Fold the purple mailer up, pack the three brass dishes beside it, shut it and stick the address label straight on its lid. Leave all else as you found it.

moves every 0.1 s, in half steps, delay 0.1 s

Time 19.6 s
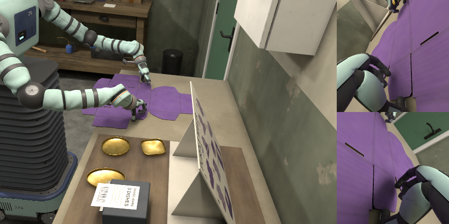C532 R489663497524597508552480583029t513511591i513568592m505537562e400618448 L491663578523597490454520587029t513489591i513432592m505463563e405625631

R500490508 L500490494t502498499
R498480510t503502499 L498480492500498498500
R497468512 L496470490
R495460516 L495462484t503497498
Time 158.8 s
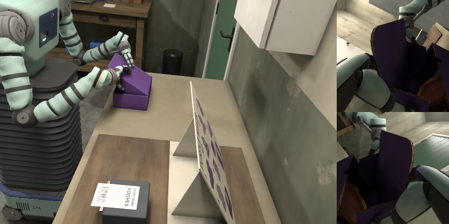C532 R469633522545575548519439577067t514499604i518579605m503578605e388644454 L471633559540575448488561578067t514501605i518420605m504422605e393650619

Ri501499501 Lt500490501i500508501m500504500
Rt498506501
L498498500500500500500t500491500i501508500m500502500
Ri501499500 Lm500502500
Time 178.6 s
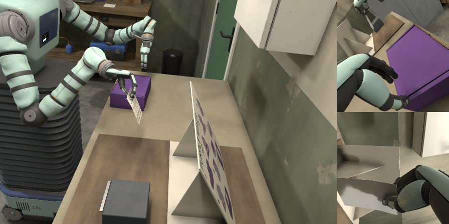C532 R481614461537564432583445494000t513535604i519542605m504543605e397642457 L486631563500600494496506600035t513485605i517437605m504436606e435620628

R481510643499502488500 L497502478
R483510643499502490500 L498498494
R483512641499500490500e515508589
R483512639499500488500e512502583
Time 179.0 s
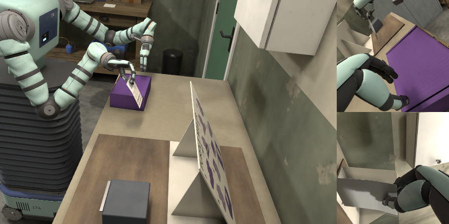C532 R478616488540561432579439493000t513535604i519542605m504543605e400646474 L486631560500600494496506600035t513485605i517437605m504436606e435620626

R483512637499500488500e509498590
R483512639499500488500e515490587
R483512639499500490500e528478579
R485512633499500490500e534468572
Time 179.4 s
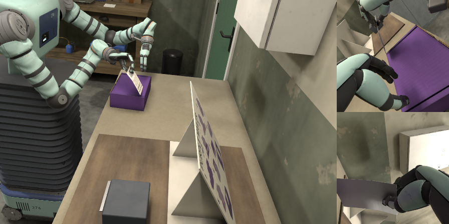C532 R474619519545556430573432493000t513535604i519542605m504543605e402645493 L486631560500600494496507600035t513485605i517437605m504436606e435620626

R488508607e527468563
R490506573e519474547
R494504536e511486523
hold
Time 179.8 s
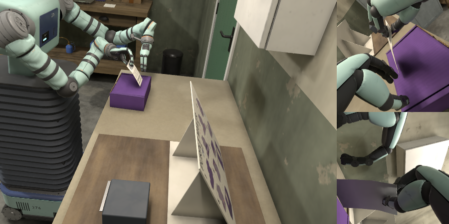C532 R472621541547553430570429493000t513535604i519542605m504543605e408639507 L486631560500600493496507600035t513485605i517437605m504436606e435620626

hold
hold
hold
hold
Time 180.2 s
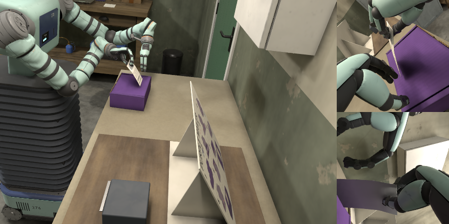C532 R472621541547554430571430493000t513535604i519542605m504543605e408639508 L486631560500600493496507600035t513485605i517437605m504436606e435620626

hold
R500496496
L498496496
hold
Rt504518491i498488494m500493496
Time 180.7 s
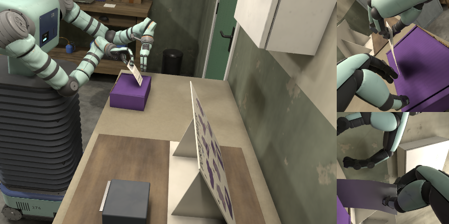C532 R472621541547554430571430493000t513535604i519542605m504543605e409639508 L486631560501600493496507600035t513485605i517437605m504436606e435620626

hold
R502500498
R508504496
R512506493498502500500e516494491
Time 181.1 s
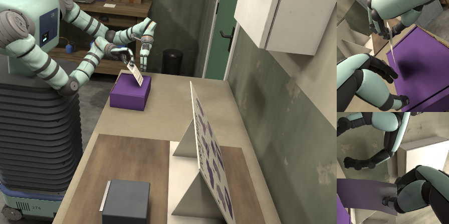C532 R473622540547554430571430493000t514535604i518542605m503543604e409639508 L486631560501600493496507600035t513485605i517437605m504436606e435620626

R514506491496502500500e519490489
R510506493e514494491
R502508498e508498494
R488514499500500498500e500502494 L495500488500502500500
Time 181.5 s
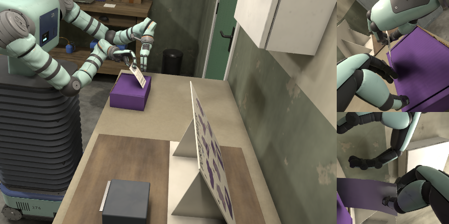C532 R476624539546553429571430494000t514535604i518542605m503543604e412637506 L486631560500600493496507600035t513485605i517437605m504436606e435620626

R474520499500500494500e493508490 L494504466502506500500
R468526500500500492500e489510489 L495506452504508500500
R470530500500500492500e489510491 L497508448506508500500
R474532501500500492500e490508493 L497508448506508500500
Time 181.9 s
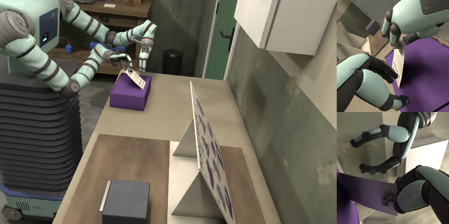C532 R471629540549550429567426494000t514535604i518542605m503543604e410639504 L486633553500600495500505600035t513485605i517437605m504436606e437620621

R478534501500502492500e492508494 L495510450504510500500
R484530501500502492500e494504496 L495508450504510498500
R492522500500500494500e498502496 L495508450504508498500
R496512498e500500496 L494504460504506500500
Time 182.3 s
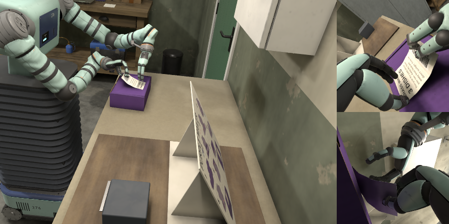C532 R467637540552546428562422495000t514535604i518542605m503543604e408641502 L485636540500600500508500600035t513485605i517437605m504436606e440618609

L497500480
R496498500500500500500
hold
R498496500
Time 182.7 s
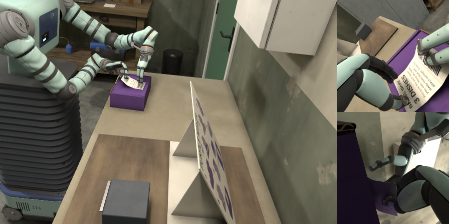C532 R467638540552546428562422495000t514535604i518542605m503543604e408641502 L485636538500600501509499600035t513485605i517437605m504436606e441618607

hold
L498500498
Rt502518492 L500512496
L500522494
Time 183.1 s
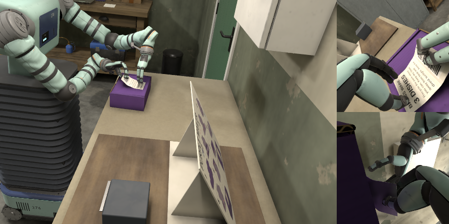C532 R467638540552546428562422495000t514535604i518542605m503543604e408641502 L485637538500600500509500600035t513485605i517437605m504436606e441618607

L500524494
L498520496
L498514498
L498508500
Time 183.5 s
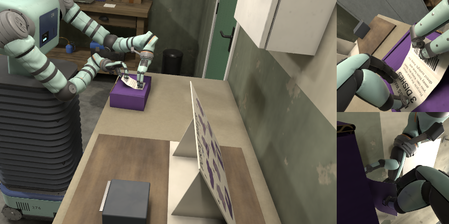C532 R467638540552546428562422495000t514535604i518542605m503543604e408641502 L485642537500600500509500600035t513485605i517437605m504437605e439620606

L498508502500500500500
Rt502514494i498491496m501495498
Rt500505499i499497499m500498500
Rt500499500i500501500m500501500 Li501500500
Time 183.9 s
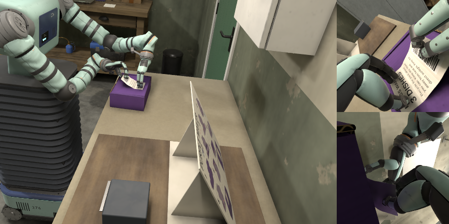C532 R467638540552546428562422495000t514535604i518543605m503543604e408641502 L485642537500600500509500600035t513485605i517437605m504437605e439620606

Rt500499500i501501500 Lt499500500
Rt500498500i501502500m500503500
Rt500498500i501502500m500503500
Rt500494500i500507500m500507500
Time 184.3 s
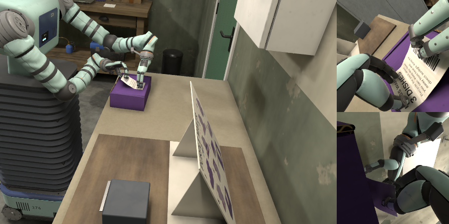C532 R467638540552546428562422495000t514533604i518545605m503545605e408641502 L485642537500600500509500600035t513485605i518437605m504437605e439620606

Rt499488500i500510500m500510500
Rt499487499i499510500
Rt498488500m500506501
Rt497491500 Lt499499500m499499501
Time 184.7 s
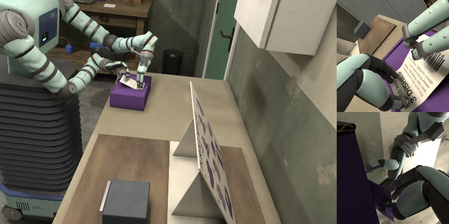C532 R467638540552546428562422495019t515522604i518554605m503554605e408641502 L485642537500600500509500600035t513485604i518437605m504437605e439620606

Li499499500
Rt496496500
Rt496498500
Rt496500500 Lm500499501
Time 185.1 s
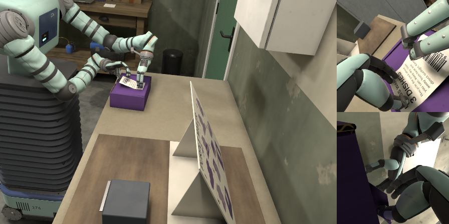C532 R467638540552546428562422495026t514517604i518556605m503556605e408641502 L485642537500600500509500600035t513485604i518437605m503437605e439620606

Rt495501500
Rt496502500
Rt496502500
Rt500504500
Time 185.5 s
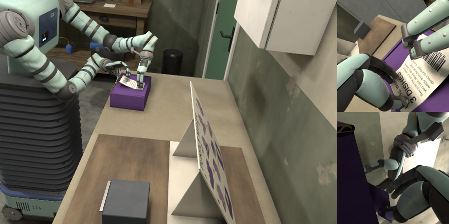C532 R467637540552546428562422495024t511519604i518556605m503556605e408641502 L485642537500600500509500600035t513485604i517436605m503437605e439620606

R498498498t502503500
R484494499 Li500501500m500499502
R468490502t502501500e492506498
R456486504t501501500e486508501
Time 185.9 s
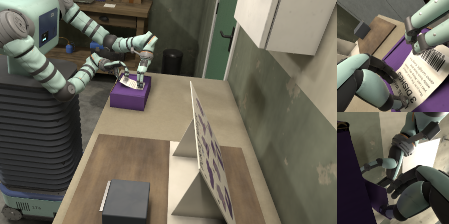C532 R464637540552546428562422495021t512522604i518556605m503556605e407641502 L485642537500600500509500600035t513485604i517437605m503437605e439620606

R448488501e474514499
R447500479502500506500
R450512455503500514500
R453518442503500518500e449530453
